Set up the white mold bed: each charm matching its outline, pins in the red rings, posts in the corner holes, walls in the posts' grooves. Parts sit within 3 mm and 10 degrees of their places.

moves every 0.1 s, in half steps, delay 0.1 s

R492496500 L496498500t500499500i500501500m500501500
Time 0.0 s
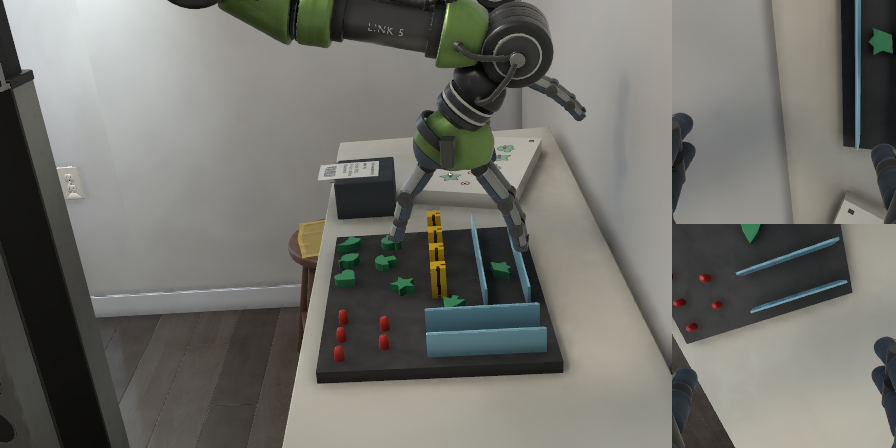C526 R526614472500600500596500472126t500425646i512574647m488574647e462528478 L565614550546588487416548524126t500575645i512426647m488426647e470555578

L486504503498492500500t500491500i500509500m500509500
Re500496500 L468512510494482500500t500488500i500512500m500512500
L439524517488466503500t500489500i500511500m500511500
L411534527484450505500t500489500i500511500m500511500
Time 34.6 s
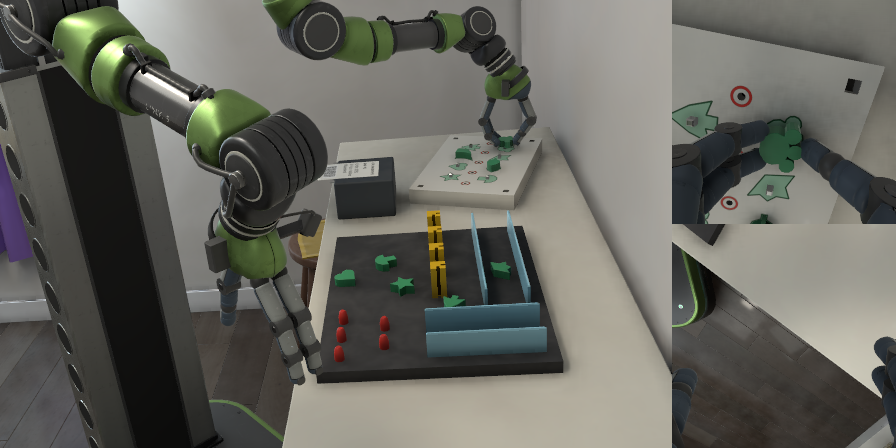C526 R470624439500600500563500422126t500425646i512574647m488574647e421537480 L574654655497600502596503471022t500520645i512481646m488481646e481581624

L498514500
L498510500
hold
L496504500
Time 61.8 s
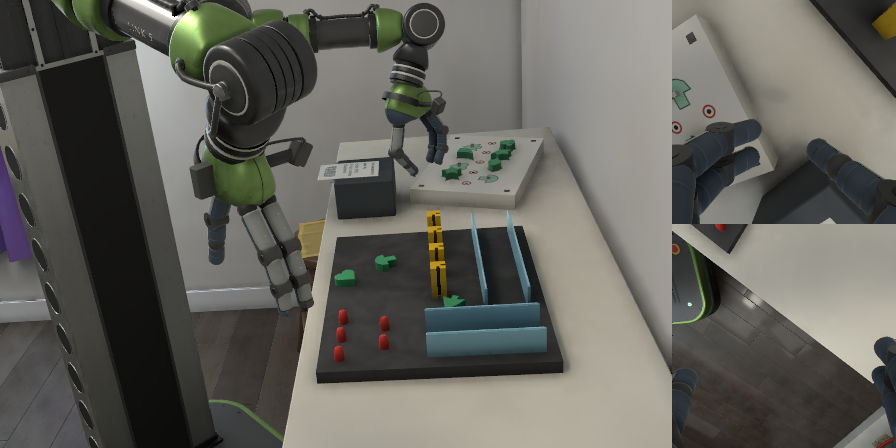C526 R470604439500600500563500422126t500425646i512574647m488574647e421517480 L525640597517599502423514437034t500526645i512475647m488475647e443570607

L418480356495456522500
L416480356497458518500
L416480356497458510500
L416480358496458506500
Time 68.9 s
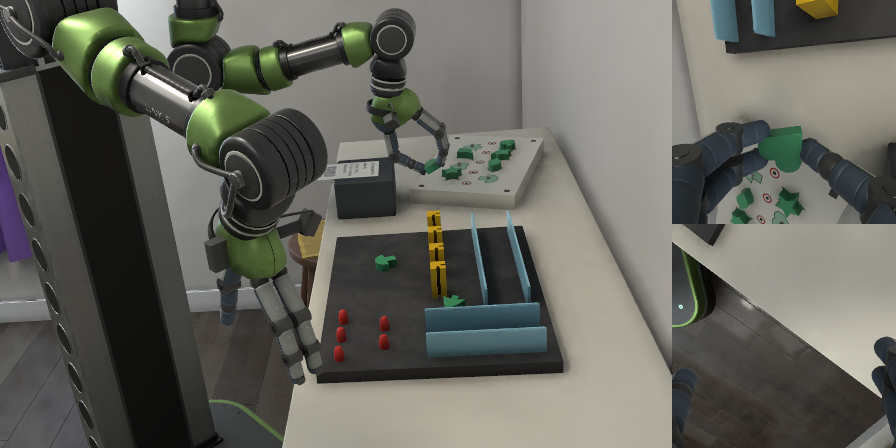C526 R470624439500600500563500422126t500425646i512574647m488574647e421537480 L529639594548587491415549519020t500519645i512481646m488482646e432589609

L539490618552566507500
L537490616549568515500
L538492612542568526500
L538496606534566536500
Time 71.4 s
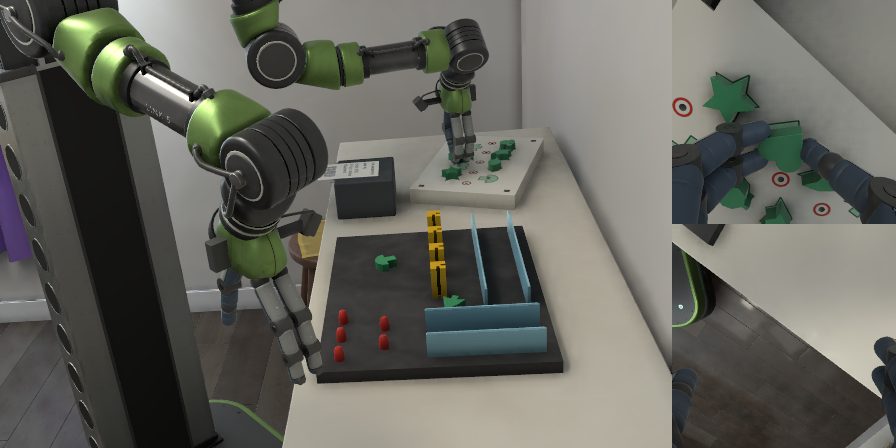C526 R470624439500600500563500422126t500425646i512574647m488574647e421537480 L546653638500600496478504597020t500519645i512482646m488482646e465588610

L502504496
L500508498
L498510500
L498512502
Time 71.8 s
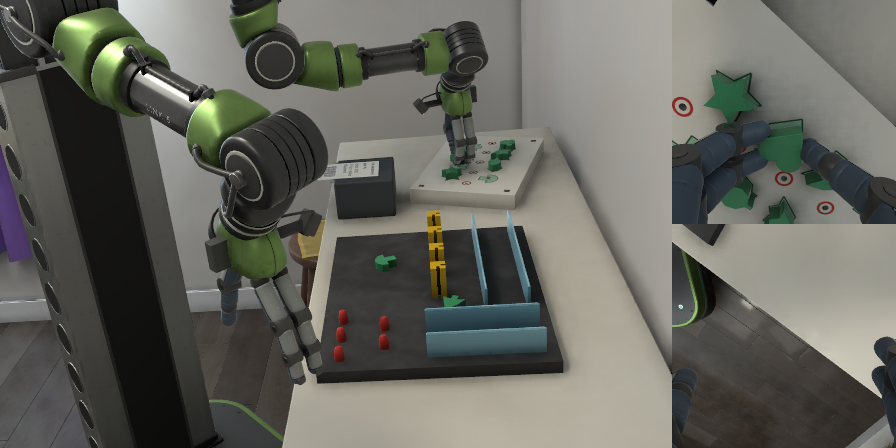C526 R470624439500600500563500422126t500425646i512574647m488574647e421537480 L547654637502600497479503598020t500519645i512482646m488482646e464588610

L498512502
L496514500
hold
hold
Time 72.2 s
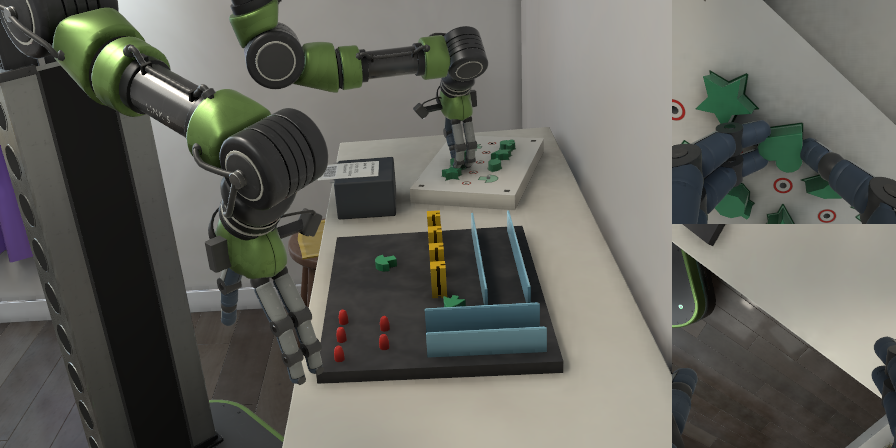C526 R470624439500600500563500422126t500425646i512574647m488574647e421537480 L547656637502600498479503598020t500519645i512482646m488482646e465588610

hold
hold
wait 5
Lt500482493i500516494m500519492
Lt500487495i500511496m500513495
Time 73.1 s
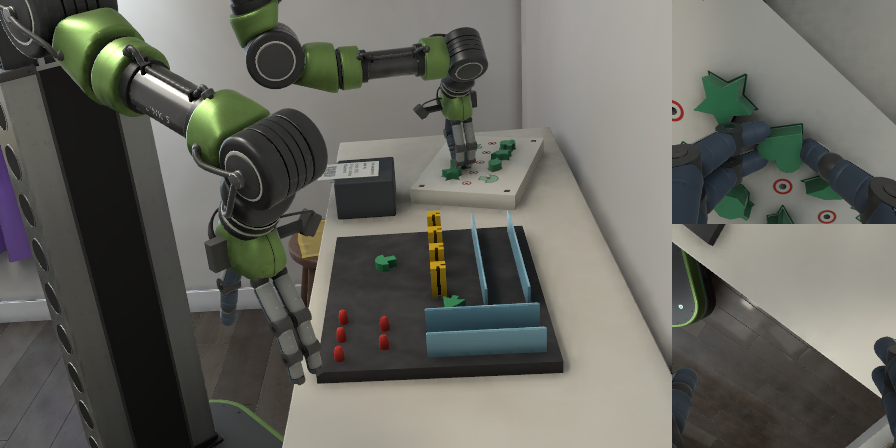C526 R470624439500600500563500422126t500425646i512574647m488574647e421537480 L547656637502600498479502598020t500519644i512481646m488482646e465588610

Lt500496499i500503499m500504499
L496500500t500501500i500499500m500499500
Lt500502500i500498500m500498500
Lt500503500i500497500m500497500
L496498500t500504500i500497500m500497500
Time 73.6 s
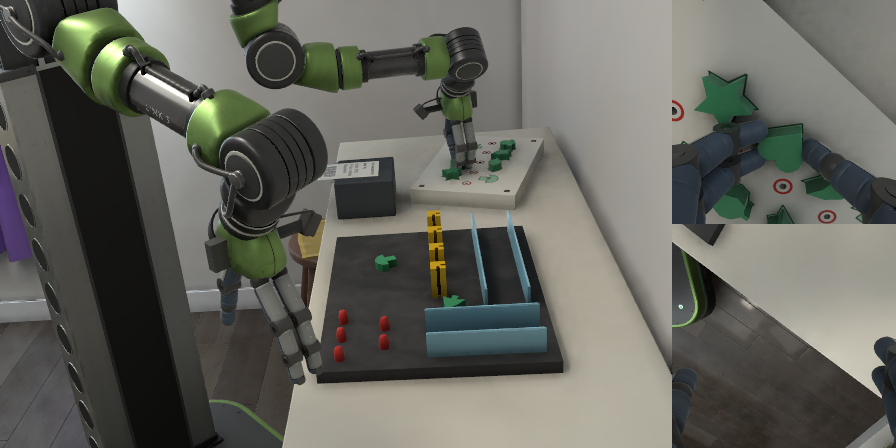C526 R470624439500600500563500422126t500425646i512574647m488574647e421537480 L547656637502600498479503598024t500521644i512479646m488479647e465588610

L496492498
L496476494500502500500
L495462480500504500500t500502501i500499500m500497500
L491456444500510500500t500502501i500498500
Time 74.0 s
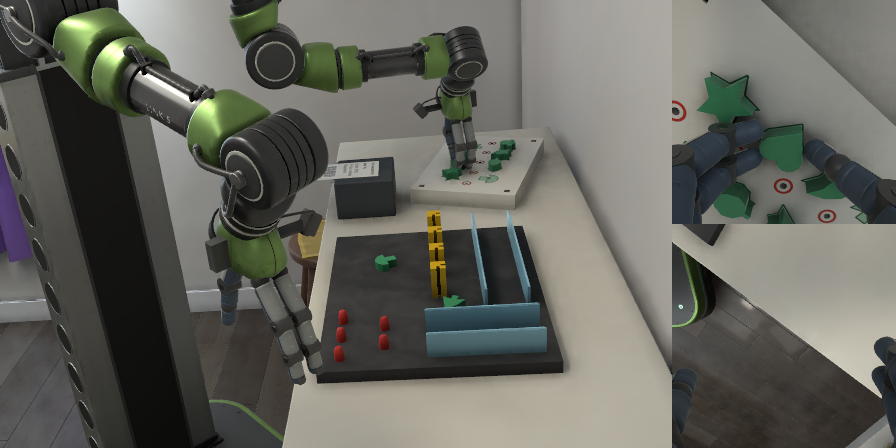C526 R470624439500600500563500422126t500425646i512574647m488574647e421537480 L547656637502600498479503598030t500524644i512477646m488477647e464588610

L485460407500514500500t500502501
L479470377502518500500
L478478365500520500500t500501500
L476484359500522502500
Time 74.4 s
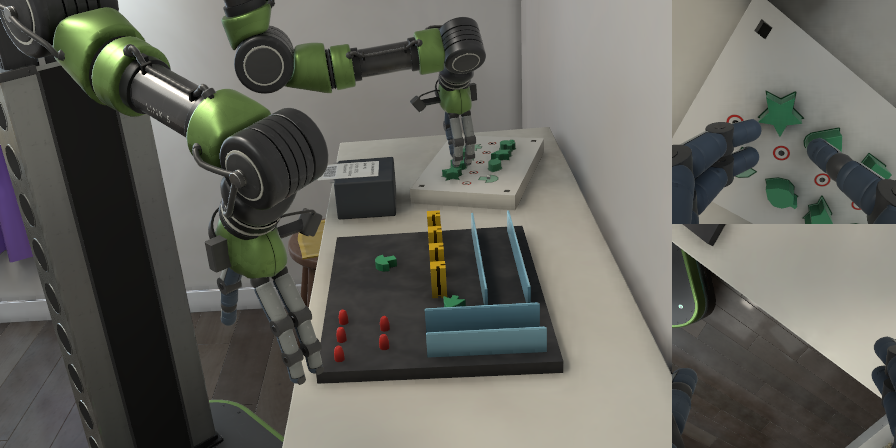C526 R470624439500600500563500422126t500425646i512574647m488574647e421537480 L545649627502600498484502599034t500526645i512475646m488474647e460589607

L478488359500522502500
L476490357500522502500
L476492357498520500500
L476492357498520500500
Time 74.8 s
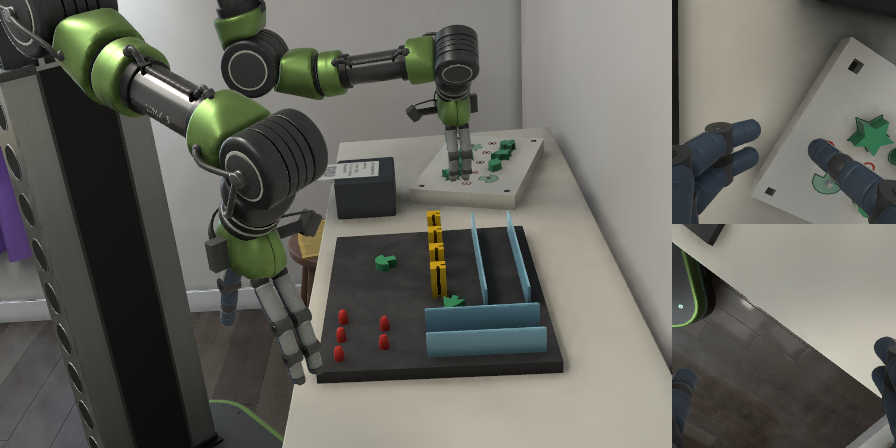C526 R470624439500600500563500422126t500425646i512574647m488574647e421537480 L541646600501600499498501600035t500527645i512475646m488474647e457589604

L478492357498522500500
L478492357498522500500
L478490357500522500500
L476490359500520502500
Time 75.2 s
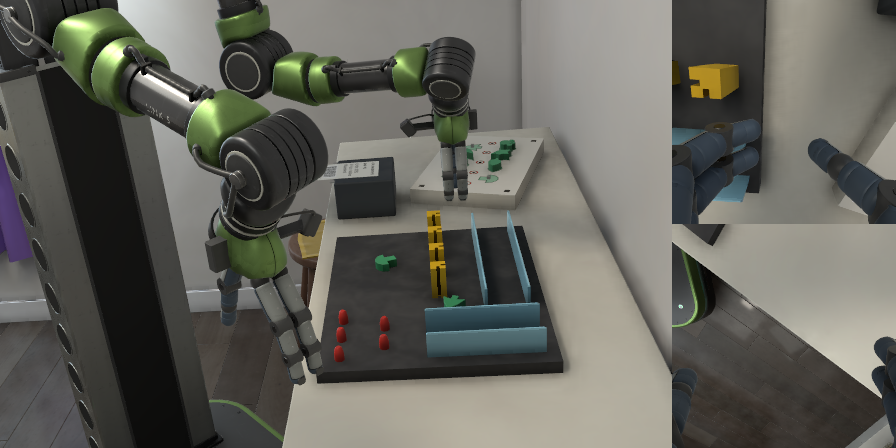C526 R470624439500600500563500422126t500425646i512574647m488574647e421537480 L538645576501600499511501599035t500527645i512475646m488474647e459589600

L478490359500520502500
L478490359498520500500
L476490359498522500500
L476492359498522500500
